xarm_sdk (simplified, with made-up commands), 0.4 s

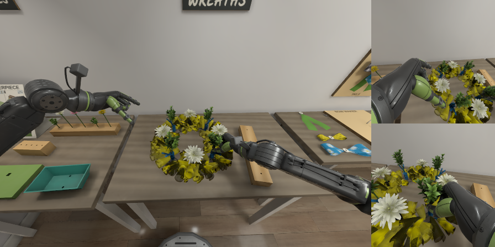R 450 -132 92, 14 56 -81, 99 -11 10, 0, tips 21 40 124, 19 55 124, 6 43 75, -10 40 66, -21 39 59. L 492 196 268, 6 -70 -71, -100 -9 0, 72, tips 15 12 123, 15 -105 124, 6 -43 75, -10 -40 66, -21 -39 59. Base. Camera 106 0 543, 75 0 -66, 0 -100 0
right.set_servo_cartesian([449.8, -132.0, 91.6, 173.1, -35.0, 87.7])
right.set_gripper_position(0)
right.move_thumb(21.3, 39.9, 123.7)
right.move_index(18.6, 55.1, 123.8)
right.move_middle(6.1, 43.1, 74.6)
right.move_ring(-10.3, 39.8, 65.8)
right.move_little(-21.1, 39.2, 59.3)
left.set_servo_cartesian([491.9, 195.9, 267.6, 179.6, -44.9, -84.3])
left.set_gripper_position(633)
left.move_thumb(15.1, 12.3, 123.0)
left.move_index(14.9, -105.3, 123.7)
left.move_middle(6.3, -43.2, 74.5)
left.move_ring(-9.9, -40.2, 66.1)
left.move_little(-21.2, -39.2, 59.4)
base.move(0.0, 0.0, 0.0)

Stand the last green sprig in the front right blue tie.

right.set_servo_cartesian([450.6, -131.8, 86.1, 173.1, -35.0, 87.7])
right.move_thumb(21.4, 43.6, 122.5)
right.move_index(18.7, 52.1, 122.7)
right.move_middle(6.1, 43.2, 74.7)
right.move_ring(-10.4, 39.9, 65.4)
right.move_little(-21.4, 39.3, 58.9)
left.set_servo_cartesian([491.8, 195.8, 267.7, 179.6, -44.9, -84.3])
left.set_gripper_position(636)
left.move_thumb(15.0, 11.9, 123.1)
left.move_index(14.8, -105.6, 124.2)
left.move_middle(6.3, -43.2, 74.4)
left.move_ring(-9.9, -40.2, 66.5)
left.move_little(-21.6, -39.2, 59.5)
base.move(0.1, 0.0, 0.0)
